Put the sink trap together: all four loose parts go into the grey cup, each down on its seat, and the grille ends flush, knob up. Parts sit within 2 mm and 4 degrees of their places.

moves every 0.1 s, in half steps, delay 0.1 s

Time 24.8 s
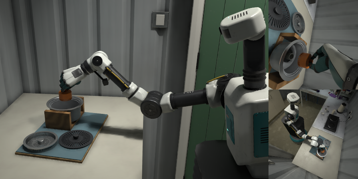C523 R424626552443570544438500421005t515531624i517557626m507545564r490543557l478542551e527629523

Rt500504499i500496498m500500501
Ri500496499r500499502l501499501
R503500498m500499503l501499502
R503512498r500499502
R502530496
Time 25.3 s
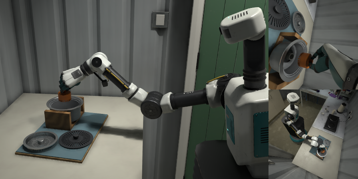C523 R424627552443569544438500421005t515531624i516558626m507544565r490542558l479541553e528630523

R501554497
R501570497
R501568497
R502552496
R502534496
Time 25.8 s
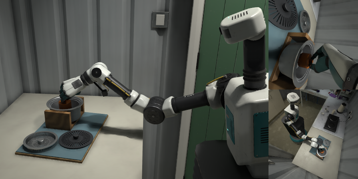C523 R424641552443569544438500421005t515531624i516558626m507544566r490542559l479541553e532638523

R503522498
R503516498
R503514498
hold
hold
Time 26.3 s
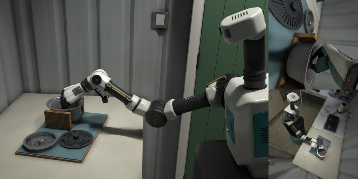C523 R424647551443569544438500421005t515531624i516558626m507544566r490542559l479541553e533640523

hold
Rt500502499i500498499
Rt500501500i500500501
Rt500498500i500502500
Rt500496500i499504500
Rt500489500i499514499m500500502r500500502l500500501
Rt500484500i499523498m500501503r500500503l500499504
Rt500490500i500523498m500501504r500500504
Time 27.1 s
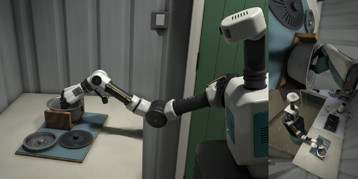C523 R424647551443569544438500421021t515521624i515570625m507544568r490541560l478541554e533640523

Rm500501503l500499504
Ri500501501m500499505r500500502l501499503
R502494499i500495501r500500502l500500502
Ri500494501l500500501
Rr500500502l500500501
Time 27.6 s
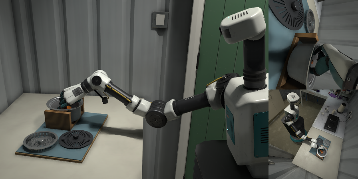C523 R424647551443569544438500421031t515516624i515580625m507544574r490541564l479539559e533640523

R502484496r500499501
R501466494r500499501
R497448478r500499501
R491438452
R484446424
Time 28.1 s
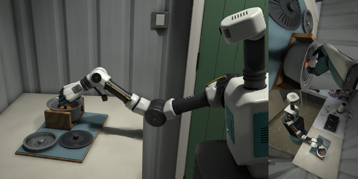C523 R423641549443569544438500421030t515516624i515578625m507544574r490540566l478539560e530637521

R477460404
R473480392
R474490389
R473498387
R474504389
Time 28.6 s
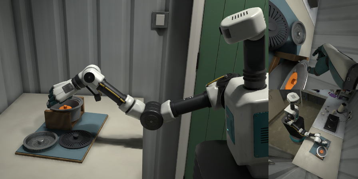C523 R416635523443570544438500421030t515516624i515578625m507544574r490540566l478539560e525634503

R473518392
R475538398
R479558414
R487574439
R494574463
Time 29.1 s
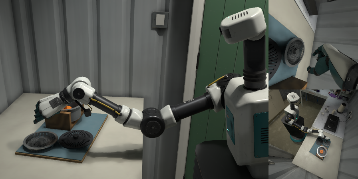C523 R410646501444570544438500421030t515516624i515578625m507544574r490540566l479539560e525635489

R497560482
R501536494
hold
R503500498
hold
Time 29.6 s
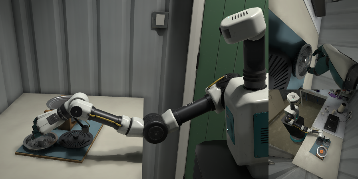C523 R409655499443569544438500421030t515516624i515578625m507544574r490540566l479539560e526638487

hold
R502506499t500505500i500496500
R504516499
R504524499i500496500
R504522499t500504500i500496500
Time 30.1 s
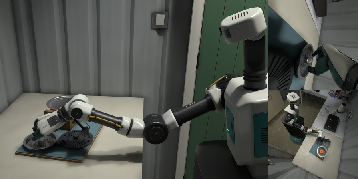C523 R410658499443569544438500421023t515520624i515574625m507544574r490540566l479539560e527639487

R502516499i500496500
R502512499t500503500i500496500
R502506499t500503500i500496500
Rt500504500
Ri500496500
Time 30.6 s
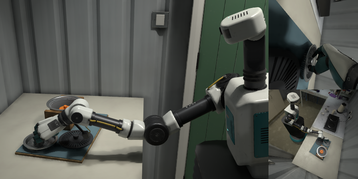C523 R410662499443569544438500421016t515525624i515568625m507544574r490540566l479539560e527640487

Rt500504500
Rt500504500i500496500
Rt500499500i500501500
Rt500503499i500496499r500500499l500500499
R503486498t501508498i501492498m500500497r500500497l501500497
R503466498t501511497i501489497
R503436501m500500497r500500497
R506408508t500511498m500500497r500500497l501500497
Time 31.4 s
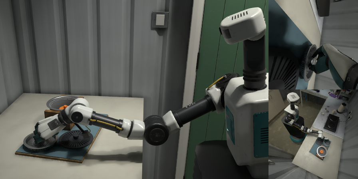C523 R410657500443569544438500421011t516528624i515565625m507544571r490540563l479539557e527639487

R509392523m500500497
R515392543m500500497r500500497
R520406567m500500497r500500497l500500498
R526426587
R531450600t500510497i502490497m500500497r500501497l500501498
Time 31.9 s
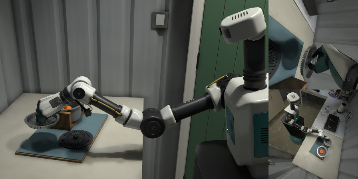C523 R412636509443569544438500421011t515528624i515565625m507544567r490540559l479539554e523633495

R532470609
R533484611m500500497l500501499
R534492615
R533496611i501490498m500501498r499501499l500501499
R531502605
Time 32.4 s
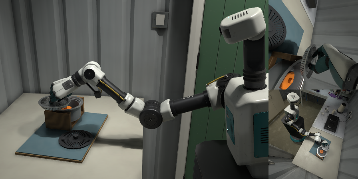C523 R420631536443569544438500421011t515528624i516565625m507544563r490541557l479540552e526633514

R528508585
R520516557r500502499l500501499
R511516526
R505508507
hold
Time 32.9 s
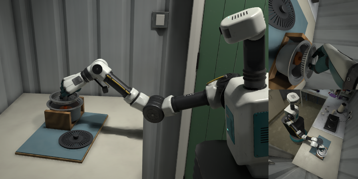C523 R424635552443569544438500421012t515529624i515566625m507545562r490543556l478542551e530635524

hold
R504512499499500498500
R504528499498500497500
R504538499497500495500
R503532498
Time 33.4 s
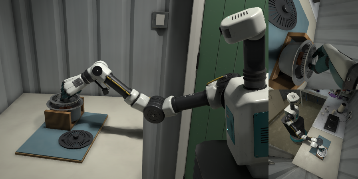C523 R425640552445571543438500421012t515529624i515566625m507545562r490543556l478542551e531636524

R503524498
R502514499
R499506498
R499504498
R501504497502500503500
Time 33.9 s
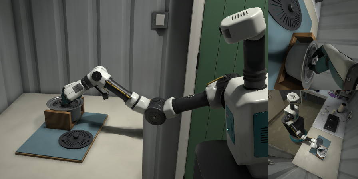C523 R424644552445572543438500421012t515529624i515566625m507545562r490543556l478542551e532637524

R503506498503500508500
hold
hold
hold
hold
hold
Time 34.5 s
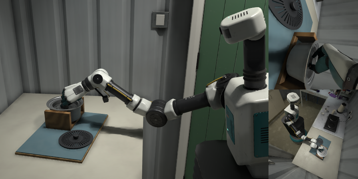C523 R424646552443569544438499421012t515528624i515566625m507545562r490543556l478542551e533640524

R502498499
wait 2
R502498499t500504499i501494499
Rt500499500i500499500
Rt500498500i500502500
Rt500496500i500504500
Rt500490500i500510500m500499503r500499502l500499501
Rt500490500i500510500m500499507r500496503l501497503
Ri500506500m500498507r500499505l500499504
Rm499499507r500499504l501498505
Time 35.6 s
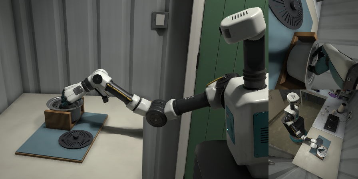C523 R424646552443569544438499421026t515519624i515576626m507544567r490541558l478540552e533640524

Rm499500505r500502505l500499506
Rr500499505
Rm500501502r500499504l500500503
hold
R504484495m500500501r500500501
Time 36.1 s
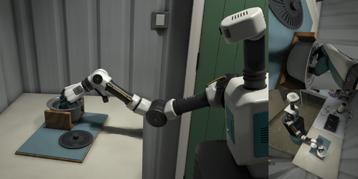C523 R424646552443569544438499421029t515516624i515577626m506544573r490540565l478539559e533640524

R506466491
R514450471
R526446443
R539458417
R547474399
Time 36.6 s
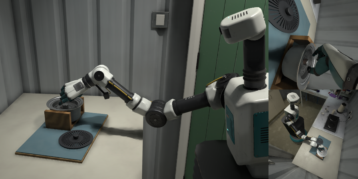C523 R427638545442569544438499421029t515516624i515577626m506543574r490540566l478539559e533642520

R551488391
R553498387
R551512391501500497500
R549528395
R544548409
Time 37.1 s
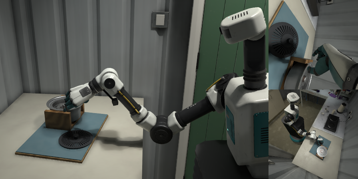C523 R439638520443569544438499421029t515516624i515577626m506543574r490540566l478539559e538654501

R534568430
R521574456
R510562479
R504540492
hold
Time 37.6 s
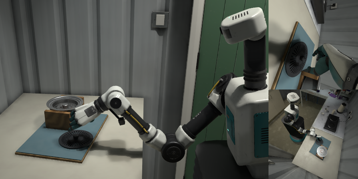C523 R445653508443570544438499421029t515516624i515577626m506543574r490540566l478539559e547663490

hold
hold
hold
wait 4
R502504499t500505501i500494500
R501514497
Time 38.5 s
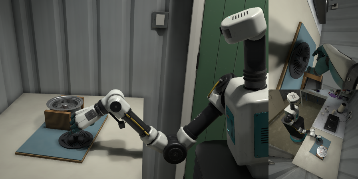C523 R445654508443570544438499421027t515517624i515576626m506543574r490540566l478539559e547663490

R502524496t500505500i500494500
R502524496t500505500i500494500
R503518498t500505500i500494500
R502510499t500504500i500494500
R502506499t500505500i500494500
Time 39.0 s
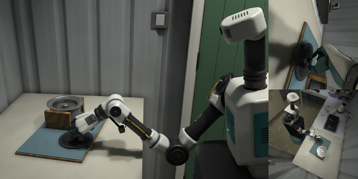C523 R445660508443569544438499421015t515525625i515566626m506543574r490540566l478539559e550665490

Rt500505500i500494500
Rt500505500i500493500
Rt500505500i500499500
Rt500504499i501494498
Rt501508498i502490497m500500498r500500498l501500498
Rt501511496i502485495m500500497r500500497
Rl501501497
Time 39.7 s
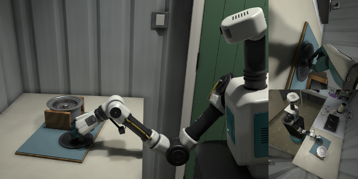C523 R445660508443570544439499421009t515529625i515563626m506544573r490540565l479539559e550665490

R502494499m500500497r500500497
R503476498t501512497i502488496m500500497r500500497l501500498
R502452496m500500497l500500498
R503418493t501512497m500500497r500500497l500500498
R503394493
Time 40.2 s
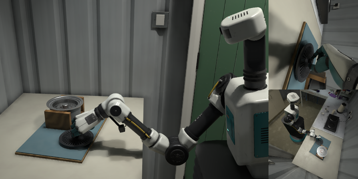C523 R445656507443570544439500421009t515529624i515561625m506544569r490540561l479540555e547663490

R501386502m500500497r500501497l500501498
R495394513
R481422543m500500497l500501498
R469450571m500500497r499501498l500501498
R459478595
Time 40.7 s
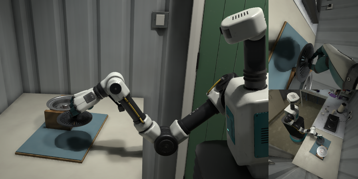C523 R442633512443570544438500421009t515529624i515561625m506544565r490541557l478541552e535651498

R454488605
R452494609m500501499r500502499
R452496606
R453496604501500502500
R457498596
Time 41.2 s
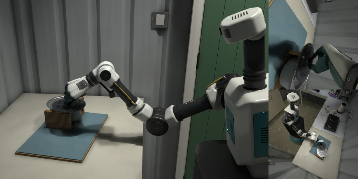C523 R431632538444570544438500421010t515529624i515561625m506545563r490543556l478542551e531640518

R468502573
R480506548
R490504521
R497498507
hold
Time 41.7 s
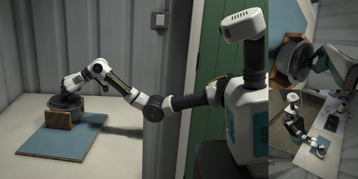C523 R424633552443570544438500421010t515529624i515561625m506545563r490543556l478542551e530634524

hold
hold
hold
R502506496499500496500
R501514494498500494500
R501518494498500494500
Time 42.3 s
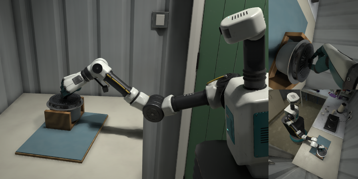C523 R424635552444571544438500421010t515529624i515561625m506545563r490543556l478542551e529633524

R502512496
R501508497
R499504498
R499504498501500504500
R503502498503500508500
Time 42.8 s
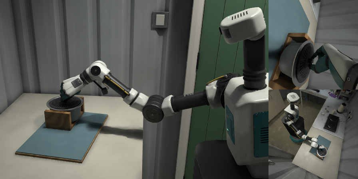C523 R424638552446572543438501421010t515529624i515561625m506545563r490543556l478542551e530634523

R505502497
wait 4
Rt501506499i501494499
Rt501500500i500499500
R502496499t500498500i500502500
Rt500496500i500504500
Rt500490500i500512500m500500502r500499502l500499501
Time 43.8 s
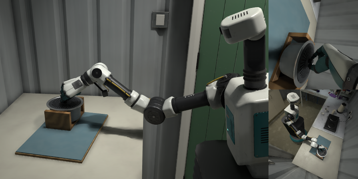C523 R424639552443570544438500421012t515526625i515563626m506545563r490543556l478542551e531636523

Rt500478499i500524499m500497504r500496504l501497503
Rt500480500i500523500m500499506r500499505l501498505
Rm500500506r500499503
R503496498t500495500m500500506r500500506l500500502
Rm500500506l500500502
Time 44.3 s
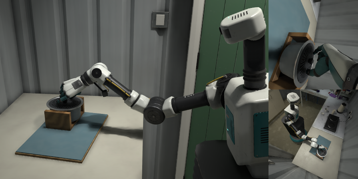C523 R424639552443570544438500421047t515505625i515589626m506544569r490541561l479539556e531636523

Rr500499505
R503494498r500500502
R503484498l500500502
R503468498
R509448496
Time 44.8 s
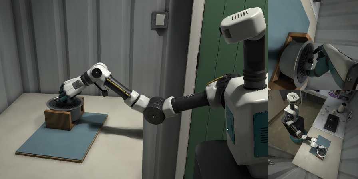C523 R424637552443570544438500421048t515504624i515589626m506544574r490540566l478539558e530635523

R519432492l501500501
R541426486
R564434477
R583448472
R586458469
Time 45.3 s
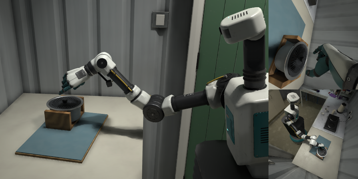C523 R433623549443569545438500421048t515504624i515589626m506544574r490540566l479539559e532637526

R575468475
R557476480
R534486486
hold
R505496497
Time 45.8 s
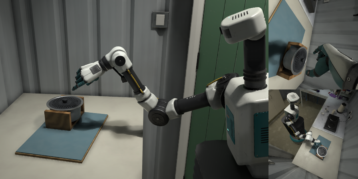C523 R446618544443569544438500421048t515504624i515589626m506544574r490540566l479539559e536641529

hold
hold
hold
hold
hold
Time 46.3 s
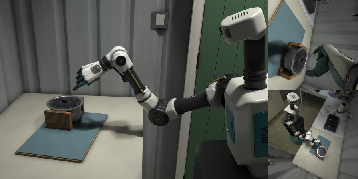C523 R446618544443570544438500421048t515504624i515589626m506544574r490540566l479539559e536641529

hold
hold
hold
hold
hold
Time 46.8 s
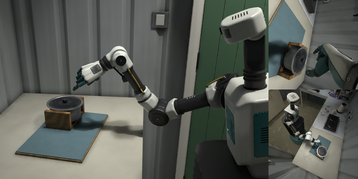C523 R446618544443570544438500421048t515504624i515589626m506544574r490540566l479539559e536641529

done
